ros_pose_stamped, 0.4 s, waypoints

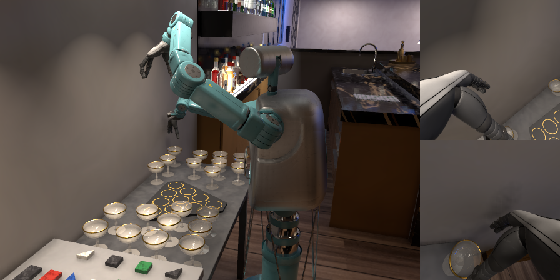R 670 -424 190, 0 0 -100, 71 -71 0, 96, tips 15 -12 123, 21 106 124, 4 106 125. L 523 80 591, 0 0 -100, -100 1 0, 96, tips 15 12 123, 21 -106 124, 4 -106 125. Base. Camera -66 1378 783, 26 -91 -31, -96 -28 1
right_pose: {position: {x: 0.6698, y: -0.4238, z: 0.1900}, orientation: {x: 0.924, y: 0.383, z: -0.002, w: 0.001}}
right_gripper: {position: 0.0960}
right_thumb: {thumb_x: 0.0150, thumb_y: -0.0120, thumb_z: 0.1231}
right_index: {index_x: 0.0212, index_y: 0.1057, index_z: 0.1242}
right_middle: {middle_x: 0.0040, middle_y: 0.1064, middle_z: 0.1253}
left_pose: {position: {x: 0.5226, y: 0.0802, z: 0.5912}, orientation: {x: -0.704, y: 0.710, z: -0.001, w: 0.002}}
left_gripper: {position: 0.0960}
left_thumb: {thumb_x: 0.0152, thumb_y: 0.0120, thumb_z: 0.1231}
left_index: {index_x: 0.0212, index_y: -0.1057, index_z: 0.1242}
left_middle: {middle_x: 0.0041, middle_y: -0.1062, middle_z: 0.1253}
base: {forward: 0.0000, left: 0.0000, turn_left: 0.000}

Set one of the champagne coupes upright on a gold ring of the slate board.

right_pose: {position: {x: 0.6677, y: -0.4243, z: 0.1404}, orientation: {x: 0.925, y: 0.379, z: -0.002, w: 0.001}}
right_index: {index_x: 0.0212, index_y: 0.1056, index_z: 0.1243}
left_pose: {position: {x: 0.5464, y: 0.1564, z: 0.4925}, orientation: {x: -0.685, y: 0.728, z: 0.000, w: -0.001}}
